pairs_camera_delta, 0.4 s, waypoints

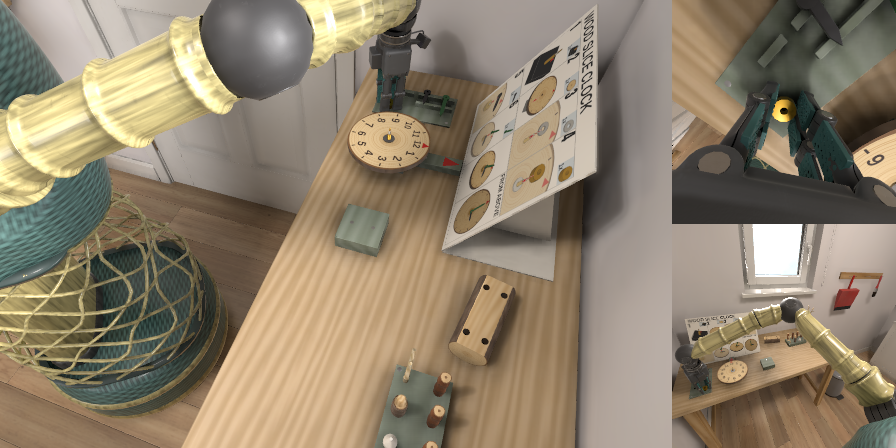R 123 -287 1025, 3 59 81, 16 79 -58, 23. Base. Camera 687, -3 -59 -81

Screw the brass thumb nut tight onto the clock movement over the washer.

position x=-1 y=-13 z=-20 rotation rx=-0.1 ry=-0.6 rz=-0.8 grip=-23 | base forward=+0 left=+0 turn_left=+0.0
